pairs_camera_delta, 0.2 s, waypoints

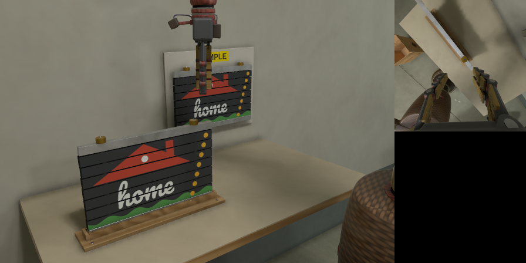R 17 -130 979, 1 96 29, 5 -29 96, 70. Base. Camera 538, -2 -96 -29

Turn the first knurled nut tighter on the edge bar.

position x=+27 y=-11 z=-22 rotation rx=-0.2 ry=-0.2 rz=-0.3 | base forward=+0 left=+1 turn_left=+0.0
